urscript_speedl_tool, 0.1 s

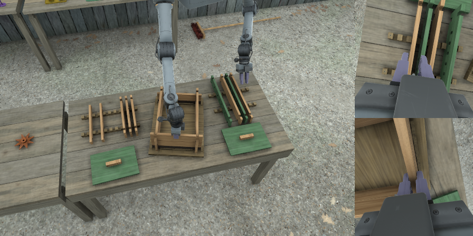R -3 1216 728, 0 100 0, -5 0 -100, 14. L 445 1209 1136, 11 86 -49, -98 0 -22, 24. Base. Camera 1390, 0 82 57, 100 0 0

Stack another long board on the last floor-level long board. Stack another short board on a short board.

speedl(in_tool([0.000, 0.000, 0.000, 0.00, 0.00, 0.00]), a=5) # right
rq_move(255) # right
speedl(in_tool([0.000, 0.000, 0.000, 0.00, 0.00, 0.00]), a=5) # left
rq_move(191) # left
set_base([0.000, 0.000, 0.00])
